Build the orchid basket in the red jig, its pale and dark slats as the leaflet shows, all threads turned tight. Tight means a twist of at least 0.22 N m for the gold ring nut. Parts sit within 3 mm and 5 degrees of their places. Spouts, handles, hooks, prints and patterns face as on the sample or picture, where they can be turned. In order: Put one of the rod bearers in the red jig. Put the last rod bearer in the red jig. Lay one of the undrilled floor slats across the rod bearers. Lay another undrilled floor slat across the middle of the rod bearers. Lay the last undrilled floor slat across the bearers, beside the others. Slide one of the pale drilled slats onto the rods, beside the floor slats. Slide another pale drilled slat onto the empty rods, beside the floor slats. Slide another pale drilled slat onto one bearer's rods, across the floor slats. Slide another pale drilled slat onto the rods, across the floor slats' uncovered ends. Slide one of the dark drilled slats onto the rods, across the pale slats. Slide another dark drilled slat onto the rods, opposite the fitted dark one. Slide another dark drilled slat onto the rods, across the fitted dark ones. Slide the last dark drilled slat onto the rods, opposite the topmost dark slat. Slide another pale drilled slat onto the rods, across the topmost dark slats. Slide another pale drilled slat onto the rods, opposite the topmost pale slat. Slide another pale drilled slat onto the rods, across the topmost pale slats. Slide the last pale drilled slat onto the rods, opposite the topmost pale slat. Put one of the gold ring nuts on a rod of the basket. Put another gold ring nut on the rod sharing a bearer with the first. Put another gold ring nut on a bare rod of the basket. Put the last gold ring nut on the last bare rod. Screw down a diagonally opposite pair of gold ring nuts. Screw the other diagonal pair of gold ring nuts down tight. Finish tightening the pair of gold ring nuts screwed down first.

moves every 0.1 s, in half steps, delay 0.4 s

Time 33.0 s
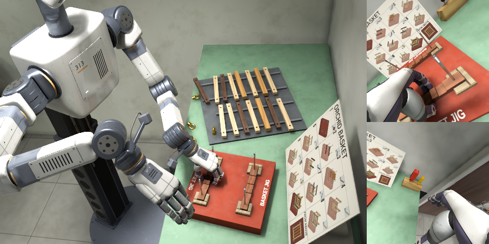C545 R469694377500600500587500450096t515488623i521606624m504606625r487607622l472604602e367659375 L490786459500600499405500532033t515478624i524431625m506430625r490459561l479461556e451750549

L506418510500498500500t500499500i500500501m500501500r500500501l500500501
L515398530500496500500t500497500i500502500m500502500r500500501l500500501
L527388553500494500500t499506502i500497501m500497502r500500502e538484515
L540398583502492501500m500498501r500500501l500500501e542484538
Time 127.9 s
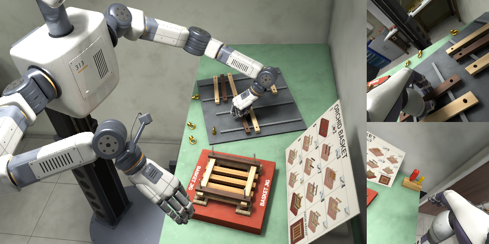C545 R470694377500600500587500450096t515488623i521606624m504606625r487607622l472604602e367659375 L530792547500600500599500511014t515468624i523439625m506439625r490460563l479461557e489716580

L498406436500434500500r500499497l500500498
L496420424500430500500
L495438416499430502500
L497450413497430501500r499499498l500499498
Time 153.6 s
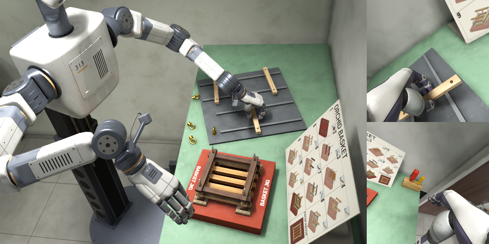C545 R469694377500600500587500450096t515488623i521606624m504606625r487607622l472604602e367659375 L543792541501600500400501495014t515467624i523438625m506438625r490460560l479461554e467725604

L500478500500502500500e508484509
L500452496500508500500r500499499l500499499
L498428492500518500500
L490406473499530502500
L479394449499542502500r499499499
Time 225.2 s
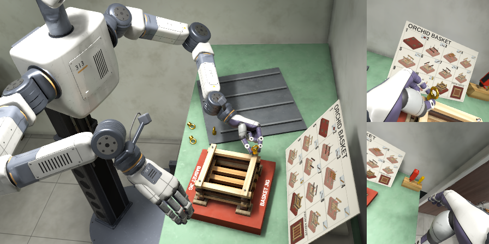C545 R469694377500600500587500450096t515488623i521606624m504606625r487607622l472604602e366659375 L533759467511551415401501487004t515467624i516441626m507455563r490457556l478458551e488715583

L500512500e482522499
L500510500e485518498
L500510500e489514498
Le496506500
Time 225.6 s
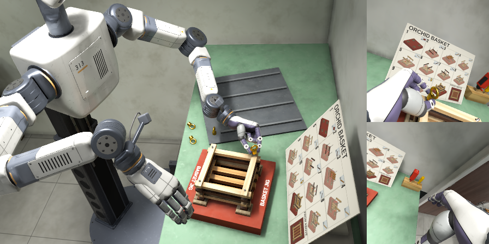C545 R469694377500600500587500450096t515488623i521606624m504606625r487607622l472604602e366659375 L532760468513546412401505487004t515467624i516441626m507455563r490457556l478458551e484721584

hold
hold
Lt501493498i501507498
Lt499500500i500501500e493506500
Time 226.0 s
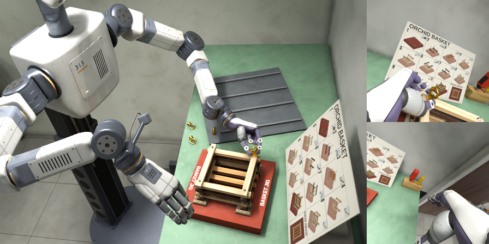C545 R469694377500600500587500450096t515488623i521606624m504606625r487607622l472604602e366659375 L532762467513546412401505488004t515467624i516441626m507455563r490457556l478458551e481724584

Lt500502500i500498500
Lt500504500i500496500
Lt499508499i499491499m500500502r500501502l500501501
Lt499507500m500501505r500502506l501503503
Lt500503500m500501504r500501504l500501504
Li500499500m500501507r500503504l500501503
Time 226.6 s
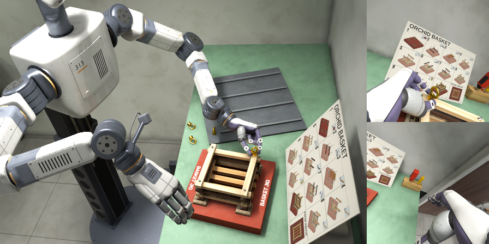C545 R469694377500600500587500450096t515488623i521606624m504606625r487607622l472604602e366659375 L533762468513546412401505487006t516469625i515440626m507455563r490457556l478458551e480725584

Lt500499500r500502504l501500505
L500498500m500500505r500501505e493508500
L500492504l501500504e492506507
L496484514m499500502l500500502
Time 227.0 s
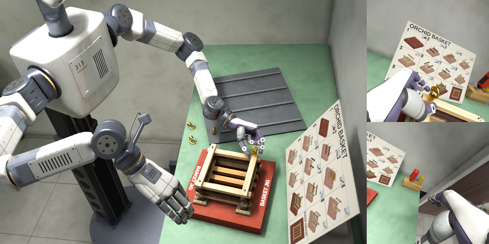C545 R469694377500600500587500450096t515488623i521606624m504606625r487607622l472604602e366659375 L533762468513546412401505487017t515476624i515431625m507456567r490458561l478460553e480725584

L490476533503502499500
L478478554504508500500
L462486577509516501500
L450494598512526503500
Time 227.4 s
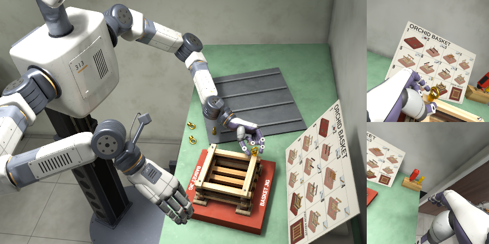C545 R469694377500600500587500450096t515488623i521606624m504606625r487607622l472604602e366659375 L532762468513546412401505488016t515475624i515431625m507457573r490460566l479461558e479726584

L439500613518534501500e490400610
L437502616521538503500
L436510615523542500500
L438518612523544500500
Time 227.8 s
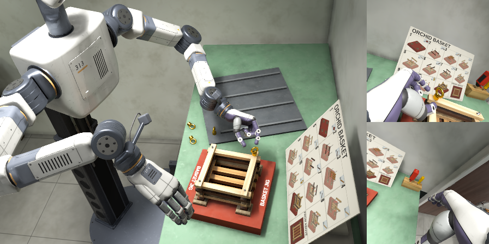C545 R469694377500600500587500450096t515488623i521606624m504606625r487607622l472604602e366659375 L530758475511548413401505491016t515475624i515431625m506457574r490460566l479461559e478720595

L439534610524546498500
L443548603524544495500
L449570593522542494500
L456588576520540493500
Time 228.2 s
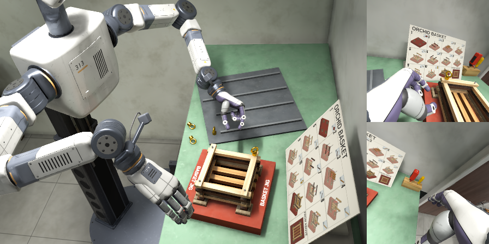C545 R469694377500600500587500450096t515488623i521606624m504606625r487607622l472604602e366659375 L518758497492558419401504513016t515475624i515431625m506457574r490460566l479461559e475701614

L469594554516534493500
L483590529513526494500
L492574514509518496500
L498550503506510497500
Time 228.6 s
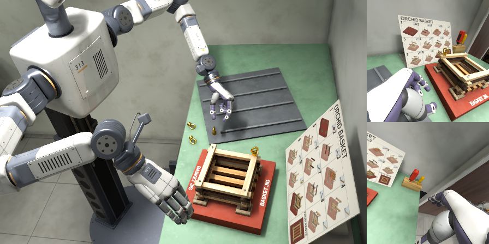C545 R469694377500600500587500450096t515488623i521606624m504606625r487607622l472604602e366659375 L504768520470572437410502544016t515475624i515431625m506457574r490460566l479461559e469689624

L499530502503506499500
hold
hold
hold
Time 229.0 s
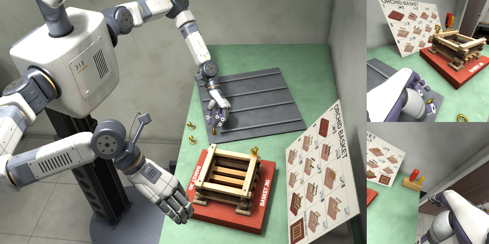C545 R469694377500600500587500450096t515488623i521606624m504606625r487607622l472604602e366659375 L499785528463578450420501560016t515475624i515431625m506457574r490460566l479461559e469696622

L500500500
hold
L500504500
L500510500
L500520500
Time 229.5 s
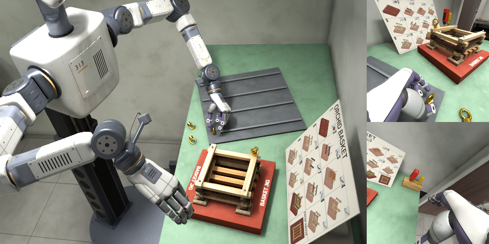C545 R469694377500600500587500450096t515488623i521606624m504606625r487607622l472604602e366659375 L499789528461579452422500563016t515475624i515431625m506457574r490460566l479461559e469699621

L500528500500498500500
L501530498t500495500i500504500
L501524498
L500516500i500505500
Lt500496500i500505500
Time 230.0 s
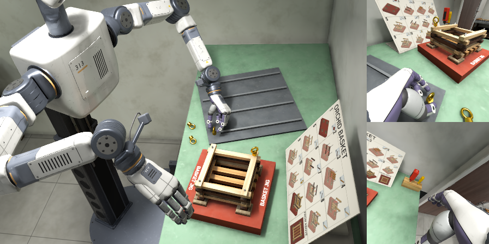C545 R469694377500600500587500450096t515488623i521606624m504606625r487607622l472604602e366659375 L499791528462579452422500562016t515475624i515431625m506457574r490460566l479461559e469700620

L500502500t500496500i500505500
Li500505500
Lt499496500i501505500
Lt499499499i500502499
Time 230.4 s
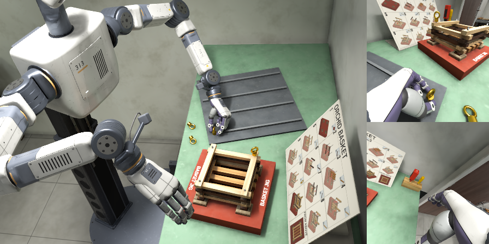C545 R469694377500600500587500450096t515488623i521606624m504606625r487607622l472604602e366659375 L499796528462579451421500562009t516470624i515435625m506457574r490460566l479461559e468704619

Lt500493498i501506498m500500499r500500499l500500499
L500500500t500488496i502511496m501500497r500500497l500500497
L500484500t500490497i502509497l501500497
L501464498t499494498i500505498m500500497r500500497
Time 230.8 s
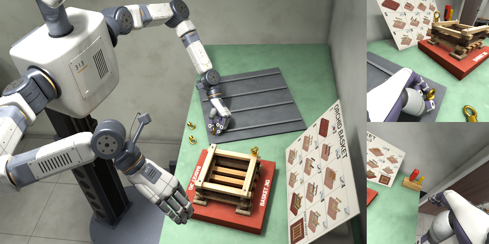C545 R469694377500600500587500450096t515488623i521606624m504606625r487607622l472604602e366659375 L499795528462579452421500562005t516468625i516440626m506457574r490460566l479461559e468704619

L500434496t500495499m500500497r500500497l501499498
L502416489t501495499m500500497l500500498
L504418481t501494498i501506498m500500497r500500497l500500498e517438510
L506430473t501492498i501507498m500500497r500500497l500500498e517452503
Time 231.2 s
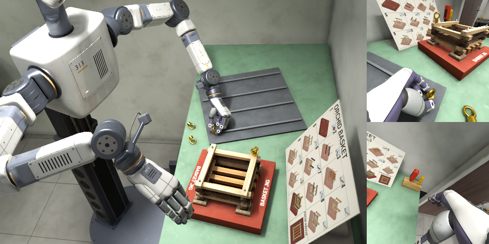C545 R469694377500600500587500450096t515488623i521606624m504606625r487607622l472604602e366659375 L499795528462579452421500562003t516467624i516440625m507457572r490460564l479461557e468704619

L505440471t501490497i501509497m500500497l500499498
L508442470t502489497i502510497m500500497r500499498l500499498
L508448470t502487496i502512496r500499498
L507458467t502489497i502511497m500499498l500499498
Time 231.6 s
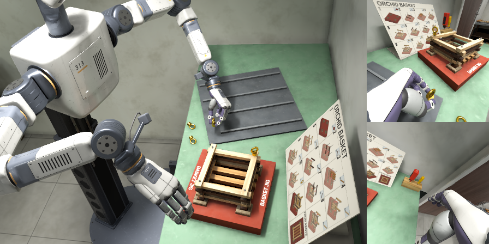C545 R469694377500600500587500450096t515488623i521606624m504606625r487607622l472604602e366659375 L500779525462579452421500562004t515467624i516440625m507457568r490460560l479460554e471692622

L506468466t501494498i501507498r500499498
L507474465t501495499i501505499r500498499l500499500
L508472466m500500501l500500501
L510474467r499499501
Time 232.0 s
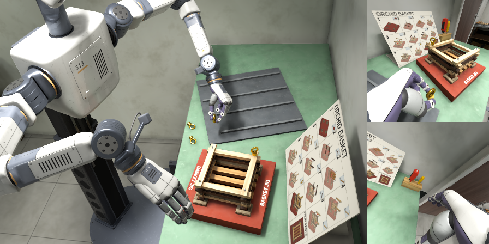C545 R469694377500600500587500450096t515488623i521606624m504606625r487607622l472604602e366659375 L501769520462579452421500562003t516466624i516440625m507456564r490459558l478459552e475685620

L509474468503502499500i500506498
L511470453
L519462416
L526458379e571452382
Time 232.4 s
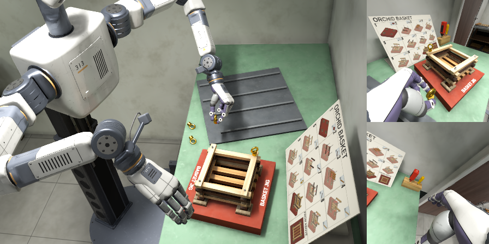C545 R469694377500600500587500450096t515488623i521606624m504606625r487607622l472604602e366659375 L502763513462579451421500562004t516467624i516440626m507456564r490457557l478458552e482678615

L534464358e566462370
L533472351e555478365
L531482351t501494498i501506498m500500501e544490359
L530488353t501492498i501508498e533504360
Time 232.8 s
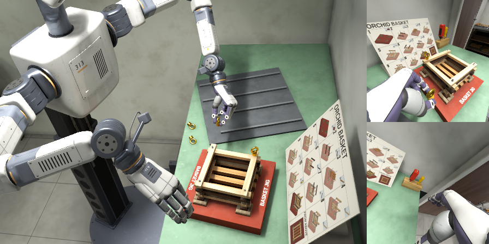C545 R469694377500600500587500450096t515488623i521606624m504606625r487607622l472604602e367659375 L505757501462579452422500563004t516467624i516440625m507456564r489457557l478459552e491668604

L532494352500498500500t501491497i502509497m500499499r500500499e522512362
L532498352t501490497i502511497l501500499e510512363
L532504357t501488496i502512496
L529510366t501487496i502513495m500500499r500499499
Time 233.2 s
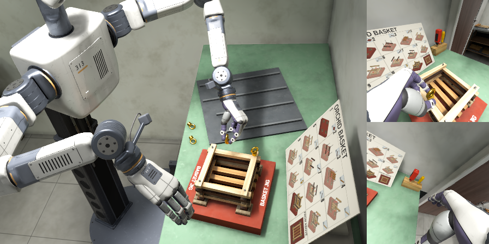C545 R469694377500600500587500450096t515488623i521606624m504606625r487607622l472604602e367659375 L511752473462579453422500563004t516467624i516440625m507456565r489457557l478459552e502663578

L525516389
L518522418
L512528456
L507528483
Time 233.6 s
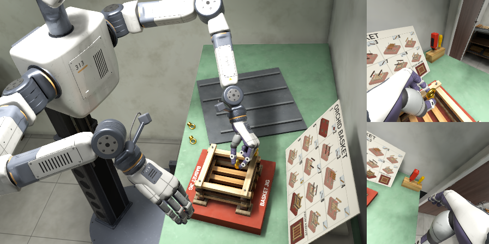C545 R469694377500600500587500450096t515488623i521606624m504606625r487607622l472604602e366659375 L517752444462579453422499563004t516466624i516440625m507455564r490458556l478459551e505665550

Lt501489497i501511497
Lt501493498i501507498
Lt500495499i500505499
L498500499501500498500m500500501r500501501l500500501
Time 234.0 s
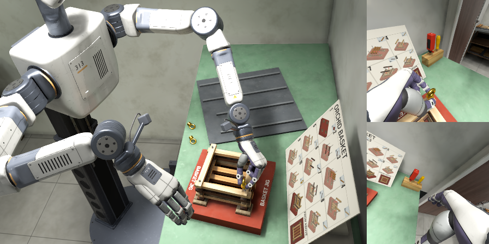C545 R469694376500600500587500450096t515488623i521606624m504606625r487607622l472604602e366659375 L520757430462580453422499563004t516466624i516441625m507455563r490457556l478459551e501670532

hold
L500500500t501495498i501506498m500501502
hold
L501500503502500508500
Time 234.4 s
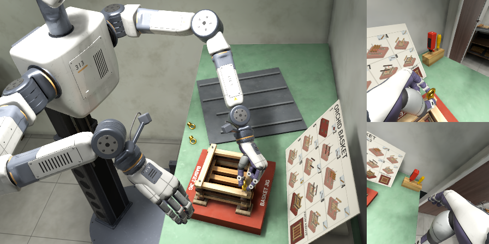C545 R469694377500600500587500450096t515488623i521606624m504606625r487607622l472604602e366659375 L521758430462579453422500562004t516467624i516440625m507455563r490457556l478459551e501672531

L501502505505500515500
L502502504505500515500
hold
L500502500
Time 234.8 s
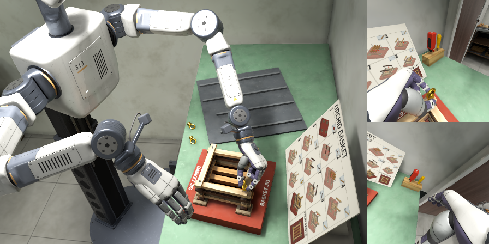C545 R469694377500600500587500450096t515488623i521606624m504606625r487607622l472604602e366659375 L521758430462580453422500562004t516467624i516440625m507456565r490458557l478459552e501672531

hold
L499506502
L500508500
L500512500
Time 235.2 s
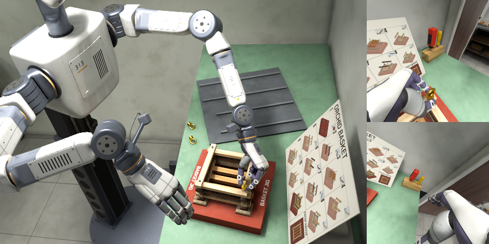C545 R469694377500600500587500450096t515488623i521606624m504606625r487607622l472604602e366659375 L521758430456578455422492562004t516467624i516440625m507456565r490458557l478459552e500670528

L500512500
L500498500t500492498i501506498
Lm500499499
hold
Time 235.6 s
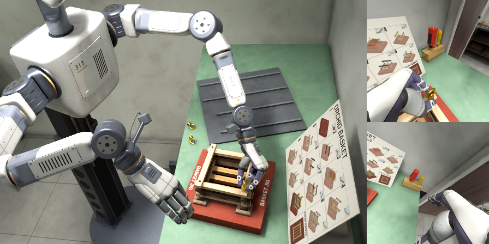C545 R469694377500600500587500450096t515488623i521606624m504606625r487607622l472604602e366659375 L521759431456578455422492562004t517467624i516440625m507456565r490458557l478459552e500670528

Li501507498
hold
hold
Lt500495499i501506498
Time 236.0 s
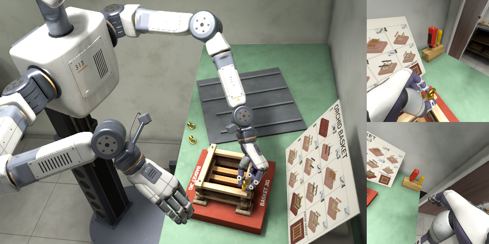C545 R469694377500600500587500450096t515488623i521606624m504606625r487607622l472604602e366659375 L521759431456578455422492562004t517467624i516440625m507456565r490458557l478459552e500670528

R500500500 Lm500500501
hold
Lr500500501
L498502499
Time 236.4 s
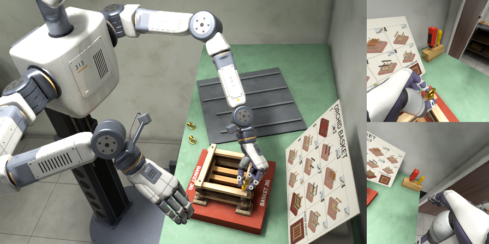C545 R469694377500600500587500450096t515488623i521606624m504606625r487607622l472604602e366659375 L520759431456578455422492562004t517467624i516440625m507455564r490458557l478459552e500670528

L497504501
L499506502
L502508501
L500510500
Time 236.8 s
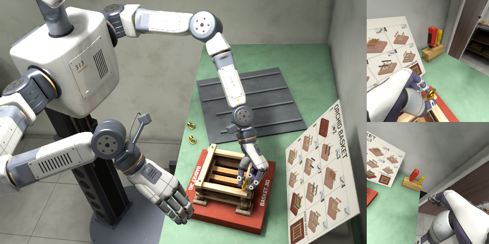C545 R469694377500600500587500450096t515488623i521606624m504606625r487607622l472604602e366659375 L521759431456578455422492562005t516467624i516440625m507455565r490458558l478459552e500670528

L500500500t500492498i501506498
Li501507499m500500499r500500499
Lr500499498l500500499
Li501508498m500500498
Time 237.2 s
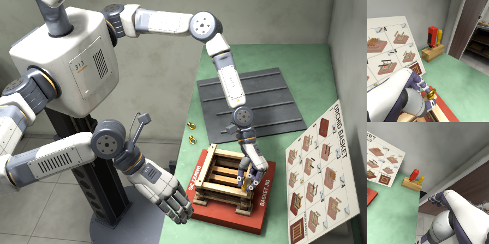C545 R469694377500600500587500450096t515488623i521606624m504606625r487607622l472604602e366659375 L520760431456578455422492562005t517467624i516440625m507455565r490458558l478459552e500671528

hold
hold
R500500500 Lt500494498i500505498
L503502499m499500501r500500501
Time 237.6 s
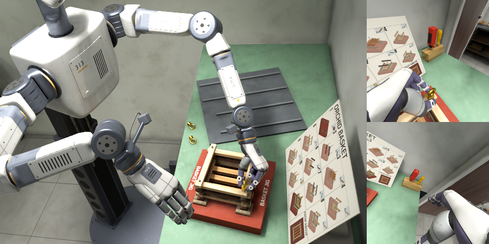C545 R469694377500600500587500450096t515488623i521606624m504606625r487607622l472604602e366659375 L521760431456578455422492562004t517467624i516440626m507455564r490457557l478459552e500671528

Ll501500501
L502500501m500500502r500501501
L499500502
hold
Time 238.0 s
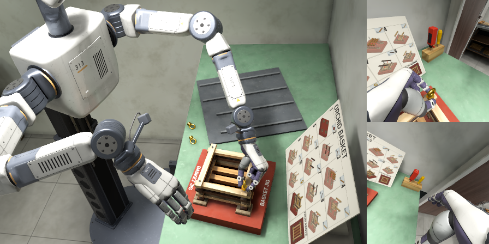C545 R469694377500600500587500450096t515488623i521606624m504606625r487607622l472604602e366659375 L520760431456578455422492562004t517467624i516440625m507455563r490457556l478459551e500671528

L497502501
L496502500
hold
L497502498i501507498
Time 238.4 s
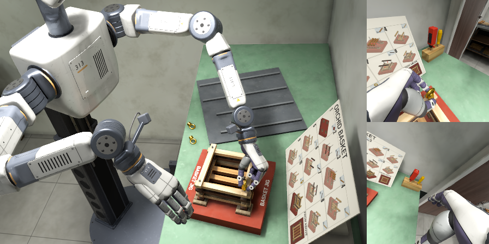C545 R469694377500600500587500450096t515488623i521606624m504606625r487607622l472604602e366659375 L521760431456578455422492562004t517467624i516440625m507455565r490458558l478459552e500671528

L498502496t499493499i501508498
L499502495t500492498i502510497m500500499r500499499
L500502496t500490497i502511497l500500499
L502502497t501488496i502512496m500500498
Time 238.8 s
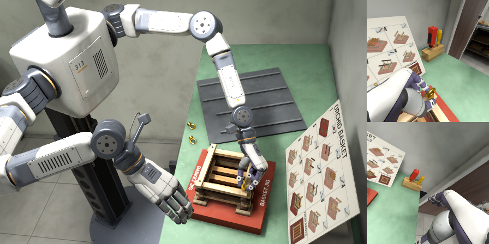C545 R469694377500600500587500450096t515488623i521606624m504606625r487607622l472604602e366659375 L520760431456578455422492562004t517467624i516440625m507455565r490458558l478459552e500671528

L504502498t501486496i502513496r500500499
L505502499
L503502502
hold
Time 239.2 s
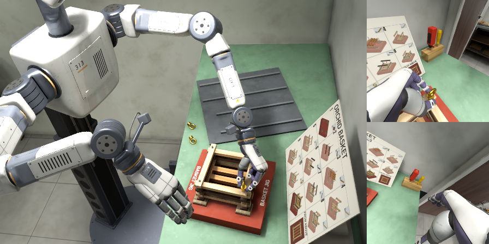C545 R469694377500600500587500450096t515488623i521606624m504606625r487607622l472604602e366659375 L520760430456578455422492562004t516467624i516441625m507455564r490457557l478459552e500671528

Lt500492498i501509497
L499498502t500496499i500506498
Lm500500501r500500501l500500501
Lt500495498m500500502
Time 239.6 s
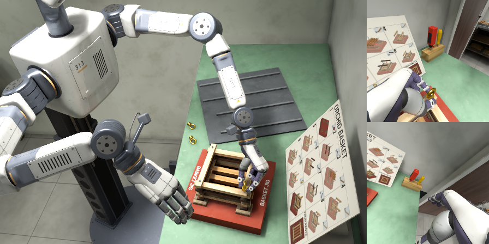C545 R469694377500600500587500450096t515488623i521606624m504606625r487607622l472604602e366659375 L521760430456578455422492562003t517466624i516440626m507455563r490457556l478459551e500671527

Li501506498
hold
hold
hold
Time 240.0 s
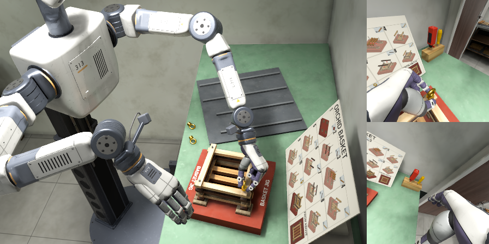C545 R469694377500600500587500450096t515488623i521606624m504606625r487607622l472604602e366659375 L520760430456578455422492562004t516467624i516440625m507455563r490457557l478459551e500671528

L500502500
L500504500
hold
L499504502
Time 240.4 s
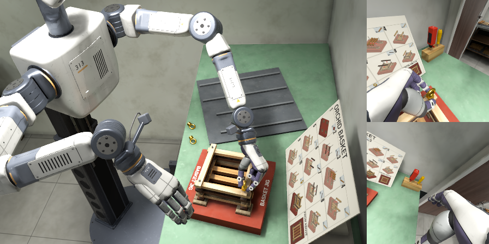C545 R469694377500600500587500450096t515488623i521606624m504606625r487607622l472604602e366659375 L520760430456578455422492562004t516467624i516440625m507455564r490457557l478459552e500671528

hold
hold
L500500500t501494499i501507498
Lt501495499i501506498
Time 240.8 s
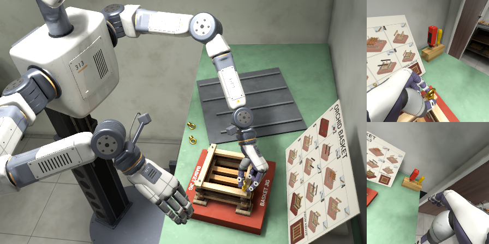C545 R469694377500600500587500450096t515488623i521606624m504606625r487607622l472604602e366659375 L521761430456578455422492562004t516467624i516440625m507455564r490457557l478459552e500672528

Lt500496499i500505499
Lt500499500i500501500
Lt500501500i500499500
Lt500503500i500497500
Lt500505500i500495500
Lt500506500i500493500m500500502r500500502l500500501
Lt499504500m499501507r500503504l501503503
Li499497500r500503504l501501503
Lm500500503r500501503
